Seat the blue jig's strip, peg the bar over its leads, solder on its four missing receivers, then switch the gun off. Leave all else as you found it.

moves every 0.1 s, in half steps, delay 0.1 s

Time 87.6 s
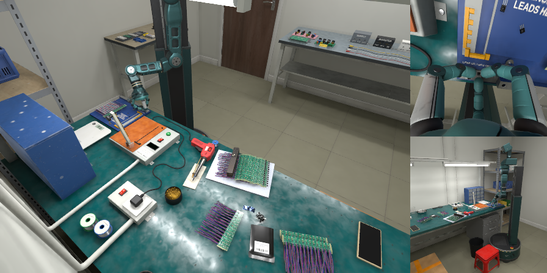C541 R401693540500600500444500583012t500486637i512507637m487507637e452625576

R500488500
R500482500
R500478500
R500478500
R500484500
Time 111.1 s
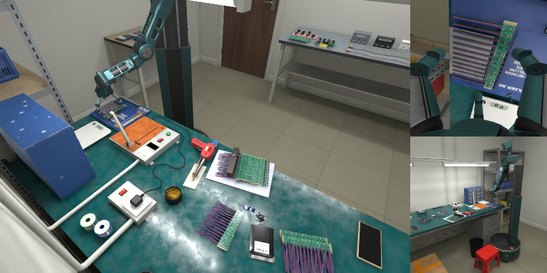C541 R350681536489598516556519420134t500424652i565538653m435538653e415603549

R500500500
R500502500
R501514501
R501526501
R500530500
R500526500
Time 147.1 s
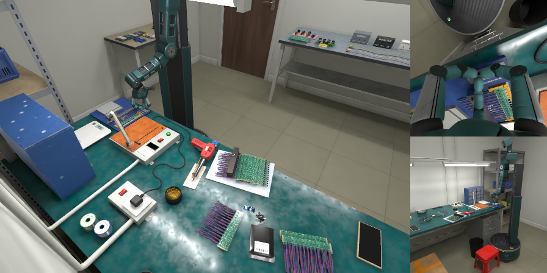C541 R400693545500600500500500400006t500489636i510506636m490506636e444608568

Rt500504500i496498500m504498500
Rt500500499i499500499m501500499
Rt500501499i498499498m502499498
Rt500501498
Rt500501499
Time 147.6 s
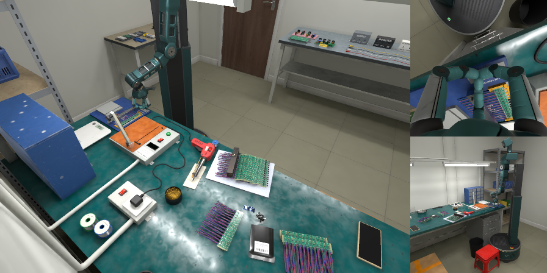C541 R400693545500600500500500400002t500491637i508505637m492505637e444608568

hold
hold
hold
R500486497499510504500
R500472494495520509500
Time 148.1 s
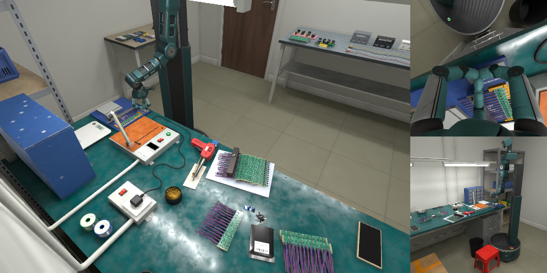C541 R400693544500600500500500400002t500491636i508505637m492505637e444608568

R501474490491538513500
R502482486485556516500
R500490482480566517500
R500496482478568513500
R497498482478566507500
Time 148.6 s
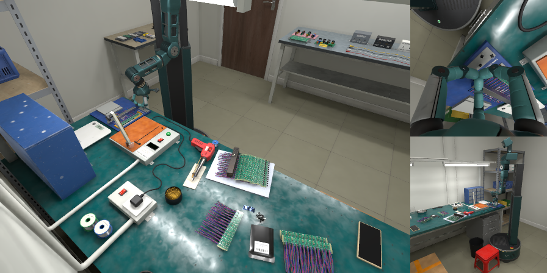C541 R400688540484598491456485412002t500491636i508505637m492505637e448609572

R497498482478566504500
R497500482480568498500
R499500483483568493500
R497500482487568488500
R496500480492568482500
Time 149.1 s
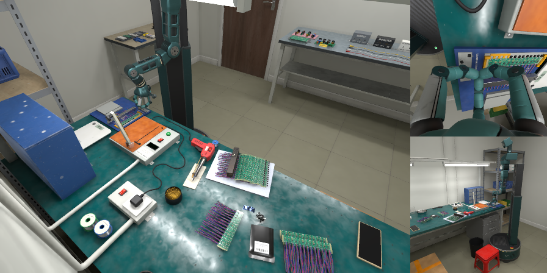C541 R399687535477596486413474459002t500491636i508505637m492505637e448609573

R496500480496568478500
R496500480501566477500
R496500480507566477500
R496502480511566475500
R496506478517564475500
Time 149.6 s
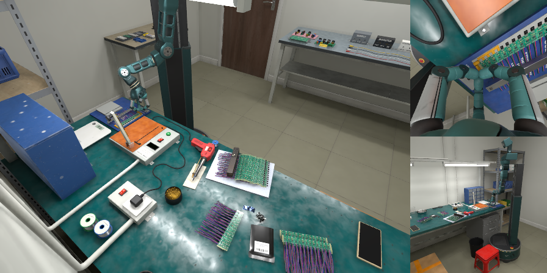C541 R398687530492600498402492521002t500491636i508505637m492505637e440608569

R496510478520560478500
R496518483519544485500
R498524493512528492500
R500516497505512497500
hold
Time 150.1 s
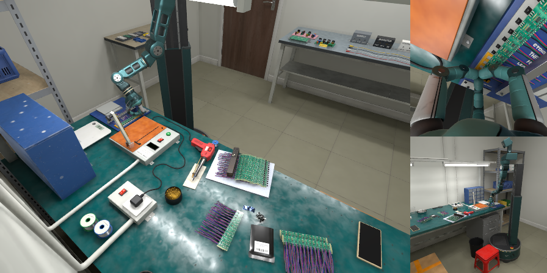C541 R398692526509599513419500558002t500491636i508505637m492505637e428604561

hold
hold
hold
R500504500
R500506500
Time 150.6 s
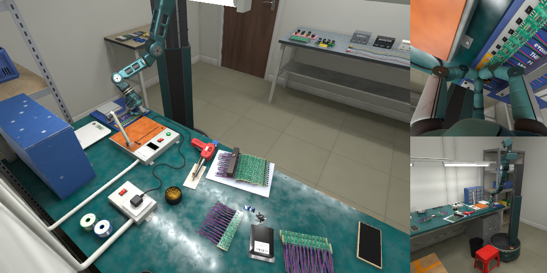C541 R398692526509599513419500558002t500491636i508505637m492505637e428604560

R499504501
R499502501
R500502500
hold
hold
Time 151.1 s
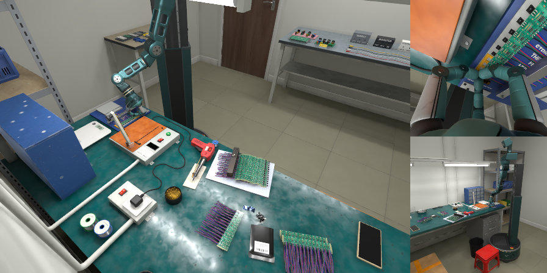C541 R398693526509599513419500558002t500491637i508505637m492505636e427604560

hold
hold
hold
R500502500500502500500
hold
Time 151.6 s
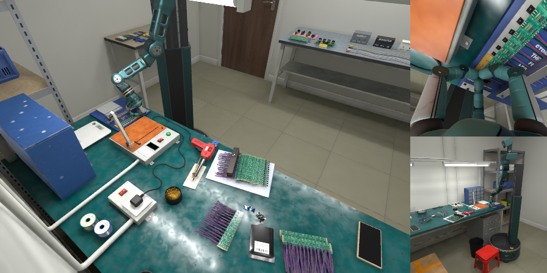C541 R398693526509599513419500558002t500491637i508505637m492505636e427604560

hold
R501502499
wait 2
Rt500501500
Rt500501500i499500500m501500500
R500504500t500499500i501500500m499500500
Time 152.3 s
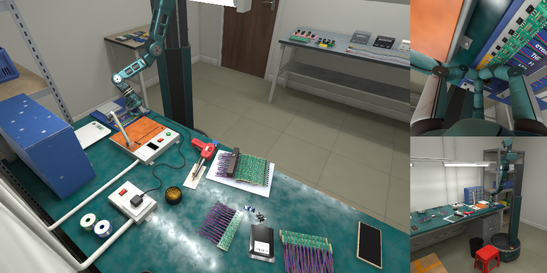C541 R398693526509599513419500559002t500491637i508505637m492505636e427604560

Rt500498500i501501500m499501500
Ri502501500
hold
Rm498501501
Rt500503500i498499501m501499501
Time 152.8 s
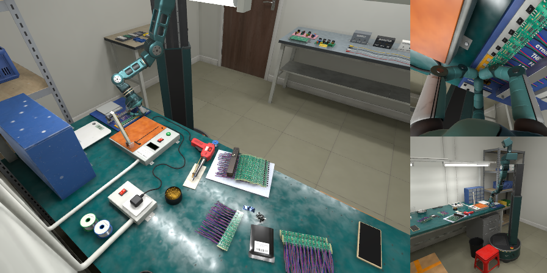C541 R398693526509599513419500559003t500489637i508505636m492505635e427604560

Rt500505500i497498501m503498501
Rt500505500i496498501
Rt500500499m504498500
Rt500502498i498499498m501499499
R501504501i498499497
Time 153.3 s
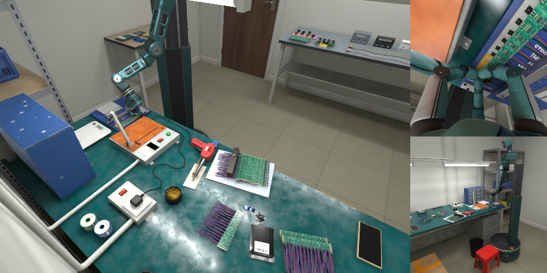C541 R398693526509599513419500559000t500491638i507504638m493504637e427604560

Rt500504498i497498497m502499499
hold
hold
R500500500
hold
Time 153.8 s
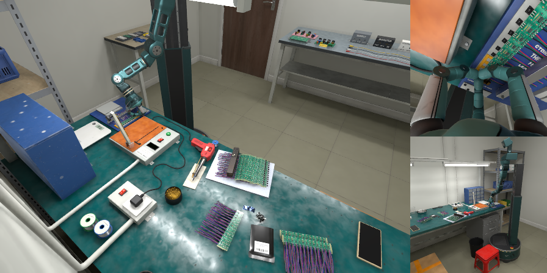C541 R398693526509599513419500559000t500492637i507504637m493504636e427604560

hold
hold
R500500500
hold
hold
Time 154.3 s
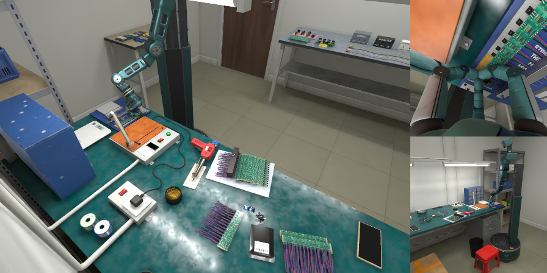C541 R398693526509599513419500559000t500492637i507504637m493504636e427604560

hold
Rt500502498i498499498m501499499
R501502501t500501499i499499499m501500500
Rt500497499i502501500m497502500
R501502501t500493499i506503499m494503500
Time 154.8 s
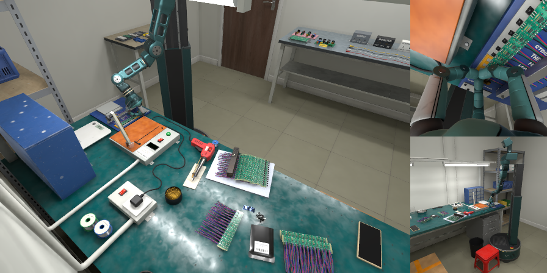C541 R398693526509599513419500559000t500492637i507504637m493504636e427604560

Ri507504499
Rt500497500i507504500
Rm498501501
R500498500
R500494500i502501502
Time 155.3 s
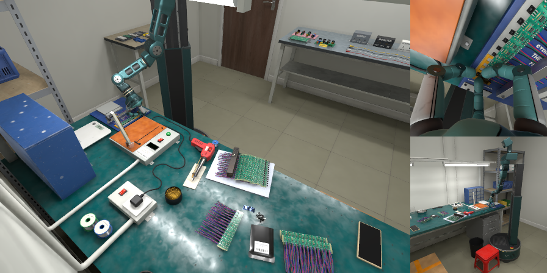C541 R398693526509599513419500559013t500486636i514508635m487507636e427604560

R500486500
R500480500i499500501
R500476500i498499500
R500478500
R500486500
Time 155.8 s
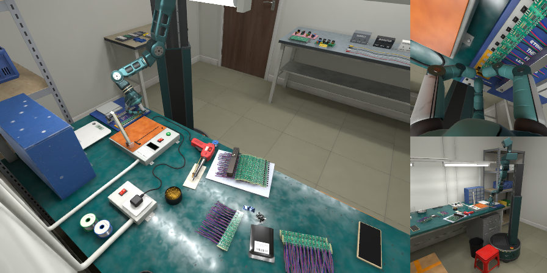C541 R398688526509599513419500559013t500486636i514508637m487507636e429605562

R500496500i499499500
hold
hold
hold
R512500513498524506500
R526500525495550512500
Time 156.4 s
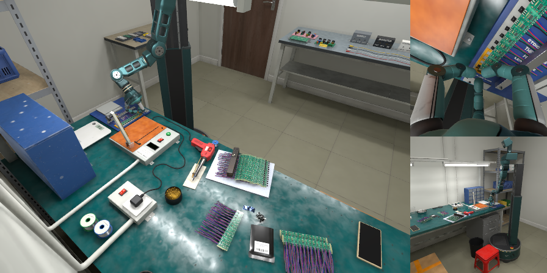C541 R398687526509599513419500559012t500486636i513507637m487507636e430605562

R530500529492564515500
R529498528490566515500
R527500527489562512500
R524500524492552509500
R514500515495530506500
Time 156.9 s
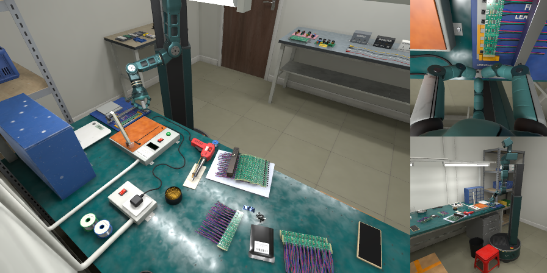C541 R405687533502600502462499592012t500486636i513507637m487507636e453609577

hold
hold
hold
hold
R500514500
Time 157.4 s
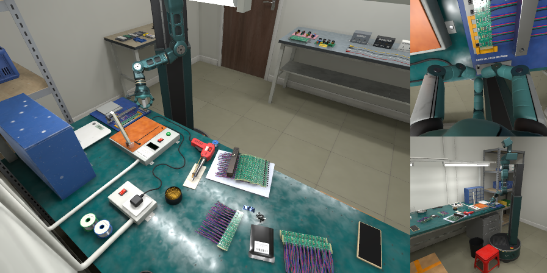C541 R406687535500600500474500597012t500486636i513507637m487507636e459609580

R500528500
R499530499500502500500
R500526497
R501516499
hold
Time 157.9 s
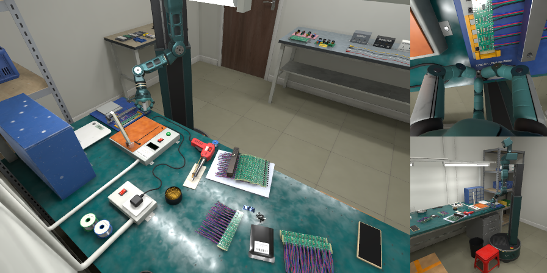C541 R406692535500600500475500597012t500486636i513507637m487507636e457609578

hold
R500500500
R500498500
Rm501500500
hold
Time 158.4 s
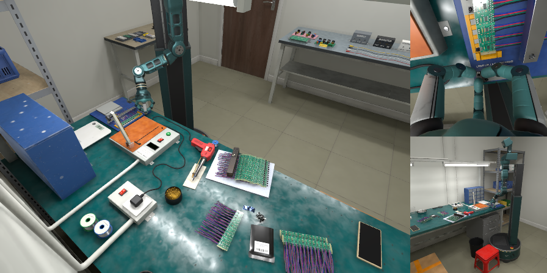C541 R406693535500600500475500597013t500486636i513507637m487508636e457609578

hold
R500498500
R499498501
hold
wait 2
Rt500505500i495497500m504498500
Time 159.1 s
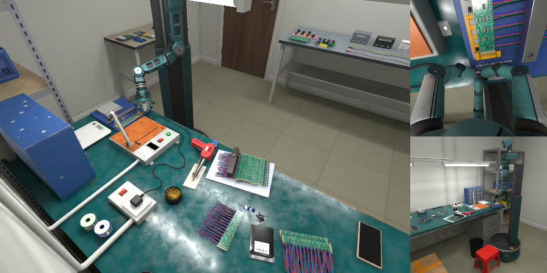C541 R406693535500600500475500597012t500486637i513507637m488507636e457609579

hold
Rt500505500i495497500m504498500
Rt500505500i495497499m504498500
Rt500505500m504498500
Rt500501499i498499498m502499498
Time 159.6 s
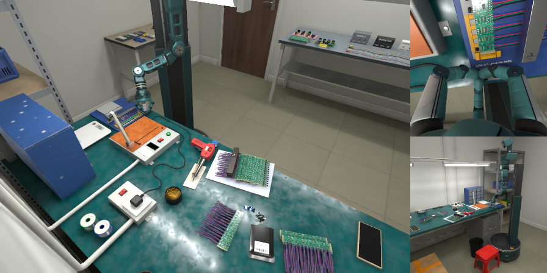C541 R406693535500600500475500597001t500492637i508505638m491505637e457609579

Ri497498497
hold
R500500500
hold
hold
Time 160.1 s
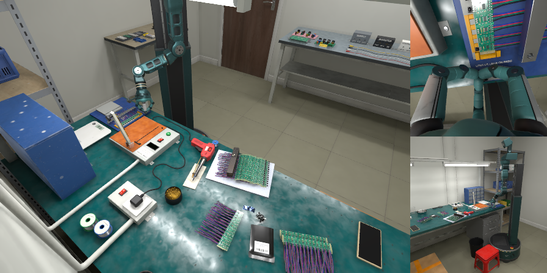C541 R406693535500600500475500597002t500491637i508504637m492505636e457609579

R501490499500486500500
R500482497499468501500
R496482496498450506500
R494490495498436506500
R493494493498430506500
